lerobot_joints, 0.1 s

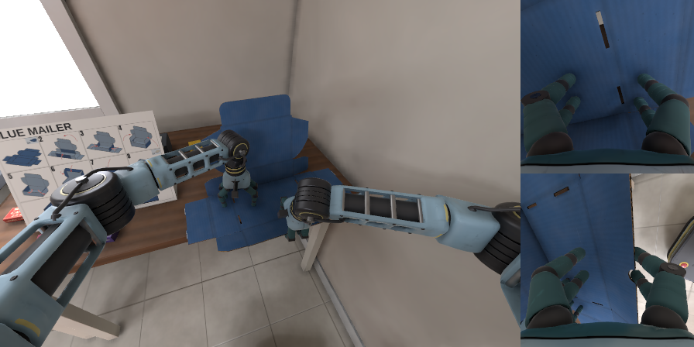R joints 78 35 -92 114 -125 78 70, 479 -62 816, 41 8 -91, -89 -20 -42, 58, tips 19 -36 131, 19 37 131, -19 43 131, -19 -36 131. L joints 78 21 -85 67 -101 86 142, 563 108 796, 0 0 -100, -10 99 0, 80, tips 19 47 131, 19 -49 131, -19 -49 131, -19 48 131. Torso joints 604. Base. Head 4 42. Camera 133 5 1310, 74 5 -67, 7 -100 0
{"right_j1.pos": 78.4, "right_j2.pos": 35.4, "right_j3.pos": -91.7, "right_j4.pos": 114.0, "right_j5.pos": -125.5, "right_j6.pos": 77.6, "right_j7.pos": 70.1, "right_grip.pos": 52, "right_thumb_x.pos": 18.5, "right_thumb_y.pos": -36.4, "right_thumb_z.pos": 131.0, "right_index_x.pos": 18.6, "right_index_y.pos": 37.4, "right_index_z.pos": 131.1, "right_middle_x.pos": -18.6, "right_middle_y.pos": 43.0, "right_middle_z.pos": 130.8, "right_ring_x.pos": -18.6, "right_ring_y.pos": -35.7, "right_ring_z.pos": 130.8, "left_j1.pos": 78.2, "left_j2.pos": 20.6, "left_j3.pos": -84.9, "left_j4.pos": 66.5, "left_j5.pos": -100.7, "left_j6.pos": 86.5, "left_j7.pos": 141.8, "left_grip.pos": 72, "left_thumb_x.pos": 19.2, "left_thumb_y.pos": 47.2, "left_thumb_z.pos": 130.7, "left_index_x.pos": 18.6, "left_index_y.pos": -49.3, "left_index_z.pos": 130.5, "left_middle_x.pos": -18.6, "left_middle_y.pos": -48.6, "left_middle_z.pos": 130.6, "left_ring_x.pos": -18.6, "left_ring_y.pos": 48.1, "left_ring_z.pos": 130.8, "t1.pos": 603.5, "forward.pos": 0.0, "left.pos": 0.0, "turn_left.pos": 0.0, "pan.pos": 4.0, "tilt.pos": 42.2}

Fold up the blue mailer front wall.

{"right_j1.pos": 82.5, "right_j2.pos": 33.7, "right_j3.pos": -87.8, "right_j4.pos": 102.3, "right_j5.pos": -110.5, "right_j6.pos": 77.9, "right_j7.pos": 50.3, "right_grip.pos": 60, "right_thumb_x.pos": 18.5, "right_thumb_y.pos": -40.6, "right_thumb_z.pos": 131.0, "right_index_x.pos": 18.6, "right_index_y.pos": 43.4, "right_index_z.pos": 131.1, "right_middle_x.pos": -18.6, "right_middle_y.pos": 42.1, "right_middle_z.pos": 130.8, "right_ring_x.pos": -18.6, "right_ring_y.pos": -41.0, "right_ring_z.pos": 130.8, "left_j1.pos": 77.3, "left_j2.pos": 20.4, "left_j3.pos": -85.5, "left_j4.pos": 65.9, "left_j5.pos": -101.1, "left_j6.pos": 85.6, "left_j7.pos": 141.2, "left_grip.pos": 75, "left_thumb_x.pos": 19.3, "left_thumb_y.pos": 48.2, "left_thumb_z.pos": 131.1, "left_index_x.pos": 18.6, "left_index_y.pos": -51.1, "left_index_z.pos": 130.8, "left_middle_x.pos": -18.6, "left_middle_y.pos": -50.9, "left_middle_z.pos": 130.9, "left_ring_x.pos": -18.6, "left_ring_y.pos": 49.8, "left_ring_z.pos": 131.8, "t1.pos": 602.8, "forward.pos": 0.0, "left.pos": 0.0, "turn_left.pos": 0.0, "pan.pos": 4.0, "tilt.pos": 42.2}
